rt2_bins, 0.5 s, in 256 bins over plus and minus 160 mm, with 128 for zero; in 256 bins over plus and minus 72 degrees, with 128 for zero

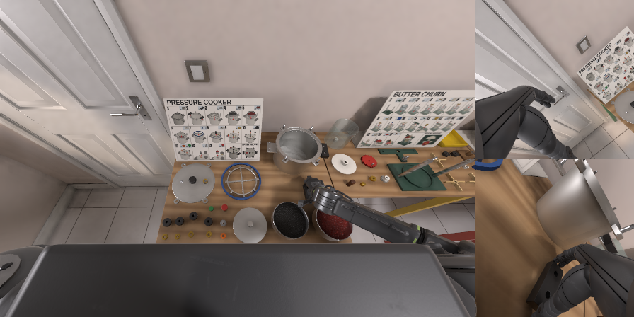R 369 -316 18, -1 -21 -98, 100 -3 0, 81, tips 13 -7 104, 20 86 105, 5 86 105, -8 34 56, -18 33 50. L 303 442 544, 0 0 -100, -100 0 0, 81, tips 13 11 103, 20 -89 104, 5 -90 105, -9 -33 56, -18 -32 51. Base. Head 0 58. Camera 120 0 694, 53 0 -85, 0 -100 0

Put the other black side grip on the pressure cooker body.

0 128 128 128 128 128 128 37 128 133 128 128 122 128 128 120 128 128 128 128 128 128 128 128 128 128 128 128 128 0 128 128 128 128 128 128 128 128 128 128 128 128 128 128 128 128 128 128 128 128
